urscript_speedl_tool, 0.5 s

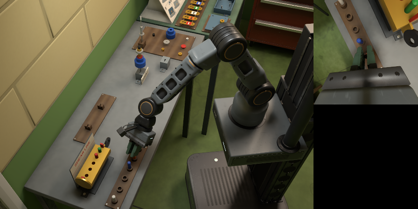R -100 1062 670, -37 80 -47, -79 0 62, 10. Base. Camera 1128, -1 76 64, 100 1 0

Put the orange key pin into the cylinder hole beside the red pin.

speedl(in_tool([0.077, 0.013, -0.054, -0.04, 0.00, 0.05]), a=5)
rq_move(255)
set_base([0.000, 0.000, 0.000])
